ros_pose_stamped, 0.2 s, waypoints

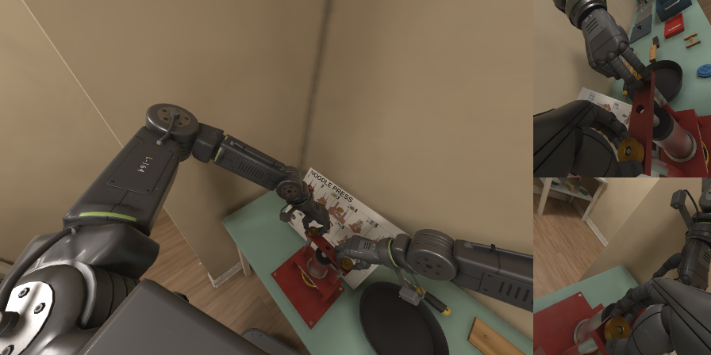R 387 -95 285, 0 0 -100, 18 98 0, 20, tips 11 24 104, 22 55 105, 5 58 105, -8 33 49, -18 33 44. L 451 17 286, 0 1 -100, -17 99 1, 21, tips 15 -22 104, 20 -57 105, 6 -55 105, -8 -33 49, -18 -33 44. Base. Camera 129 33 799, 65 30 -70, 41 -91 0
right_pose: {position: {x: 0.3874, y: -0.0948, z: 0.2854}, orientation: {x: -0.088, y: -0.996, z: -0.002, w: 0.002}}
right_gripper: {position: 0.0203}
right_thumb: {thumb_x: 0.0111, thumb_y: 0.0237, thumb_z: 0.1041}
right_index: {index_x: 0.0224, index_y: 0.0549, index_z: 0.1046}
right_middle: {middle_x: 0.0050, middle_y: 0.0583, middle_z: 0.1047}
right_ring: {ring_x: -0.0080, ring_y: 0.0334, ring_z: 0.0490}
right_little: {little_x: -0.0176, little_y: 0.0327, little_z: 0.0444}
left_pose: {position: {x: 0.4505, y: 0.0167, z: 0.2865}, orientation: {x: -0.085, y: 0.996, z: 0.004, w: 0.001}}
left_gripper: {position: 0.0214}
left_thumb: {thumb_x: 0.0153, thumb_y: -0.0221, thumb_z: 0.1041}
left_index: {index_x: 0.0196, index_y: -0.0569, index_z: 0.1052}
left_middle: {middle_x: 0.0058, middle_y: -0.0551, middle_z: 0.1047}
left_ring: {ring_x: -0.0079, ring_y: -0.0335, ring_z: 0.0489}
left_little: {little_x: -0.0177, little_y: -0.0328, little_z: 0.0440}
base: {forward: 0.0000, left: 0.0000, turn_left: 0.000}

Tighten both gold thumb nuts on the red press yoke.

right_pose: {position: {x: 0.3892, y: -0.0941, z: 0.2857}, orientation: {x: -0.209, y: -0.978, z: -0.002, w: 0.003}}
right_gripper: {position: 0.0058}
right_thumb: {thumb_x: 0.0169, thumb_y: 0.0604, thumb_z: 0.0842}
right_index: {index_x: 0.0178, index_y: 0.0377, index_z: 0.0975}
right_middle: {middle_x: 0.0042, middle_y: 0.0393, middle_z: 0.0965}
right_ring: {ring_x: -0.0082, ring_y: 0.0336, ring_z: 0.0497}
right_little: {little_x: -0.0176, little_y: 0.0337, little_z: 0.0436}
left_pose: {position: {x: 0.4475, y: 0.0160, z: 0.2860}, orientation: {x: 0.040, y: 0.999, z: 0.002, w: -0.003}}
left_gripper: {position: 0.0063}
left_thumb: {thumb_x: 0.0175, thumb_y: -0.0574, thumb_z: 0.0862}
left_index: {index_x: 0.0171, index_y: -0.0358, index_z: 0.0971}
left_middle: {middle_x: 0.0039, middle_y: -0.0380, middle_z: 0.0963}
left_ring: {ring_x: -0.0079, ring_y: -0.0340, ring_z: 0.0485}
left_little: {little_x: -0.0177, little_y: -0.0338, little_z: 0.0433}
base: {forward: 0.0002, left: 0.0006, turn_left: 0.000}
